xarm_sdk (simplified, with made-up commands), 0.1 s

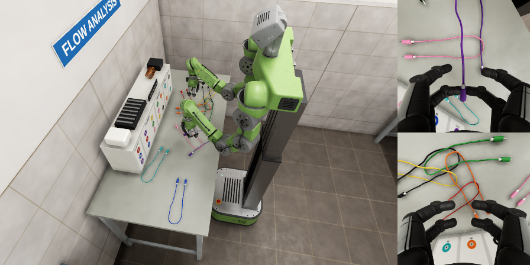R 444 -361 147, 0 0 -100, 15 99 0, 26, tips 18 -21 130, 18 21 130, -18 21 130, -18 -21 130. L 403 5 127, 0 -1 -100, -70 71 -1, 52, tips 18 38 133, 18 -30 147, -18 -11 129, -18 10 129. Base. Camera 182 906 1284, 11 -62 -78, -98 -18 0
right.set_servo_cartesian([444.4, -361.0, 146.5, 179.8, -0.1, 171.2])
right.set_gripper_position(176)
right.move_thumb(18.4, -21.3, 130.5)
right.move_index(18.4, 20.9, 130.3)
right.move_middle(-18.4, 20.9, 130.3)
right.move_ring(-18.4, -20.9, 130.3)
left.set_servo_cartesian([402.8, 5.3, 127.4, -179.5, -0.1, -135.6])
left.set_gripper_position(351)
left.move_thumb(18.4, 37.8, 133.4)
left.move_index(18.4, -30.3, 147.1)
left.move_middle(-18.4, -11.3, 128.6)
left.move_ring(-18.4, 10.4, 128.6)
base.move(0.0, 0.0, 0.0)

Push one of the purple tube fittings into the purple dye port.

right.set_servo_cartesian([444.7, -360.9, 146.4, 179.8, -0.1, 171.2])
right.set_gripper_position(178)
right.move_thumb(18.4, -21.4, 130.3)
right.move_index(18.4, 21.1, 130.4)
right.move_middle(-18.4, 21.1, 130.4)
right.move_ring(-18.4, -21.1, 130.5)
left.set_servo_cartesian([399.9, -7.5, 162.8, -179.6, -0.1, -139.1])
left.set_gripper_position(347)
left.move_thumb(18.4, 37.7, 133.4)
left.move_index(18.4, -29.6, 146.8)
left.move_middle(-18.4, 24.7, 95.2)
left.move_ring(-18.4, -24.2, 95.7)
base.move(0.1, 0.0, 0.0)
